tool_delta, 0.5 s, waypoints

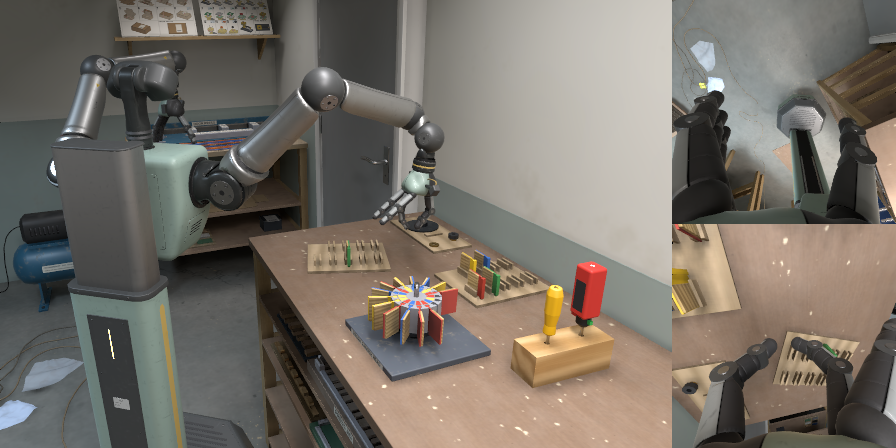R 202 514 1374, -15 99 -6, -92 -16 -35, 16, tips 0 -17 145, 23 103 129, 0 16 147, -23 103 129. L -594 400 1976, 0 100 1, 97 0 -25, 126, tips 0 76 145, 23 -74 147, 0 -74 147, -23 -74 147. Base. Camera 678, 0 35 94, 100 1 0

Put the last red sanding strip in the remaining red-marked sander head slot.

R569449482500500500499t500499500i500501499m500500500r500500499 L500500500 B500500500
